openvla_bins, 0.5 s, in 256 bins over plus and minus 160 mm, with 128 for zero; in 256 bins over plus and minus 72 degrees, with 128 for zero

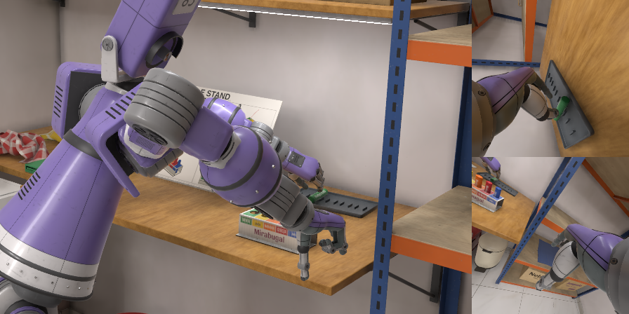R 166 196 1485, 17 90 41, 75 -38 54, 61, tips 15 -5 125, 15 98 125, 6 44 74, -10 40 66. L 209 83 2162, 36 53 77, -85 -16 50, 15, tips 15 -26 125, 15 -68 126, 6 -44 74, -10 -40 66. Base. Camera 1561, 2 -96 -27

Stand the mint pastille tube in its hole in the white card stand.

128 128 128 128 128 128 162 128 128 128 128 128 128 128 128 128 128 128 128 130 137 132 128 128 128 39 128 128 128 128 128 128 128 128 128 128 128 128 128 128 128
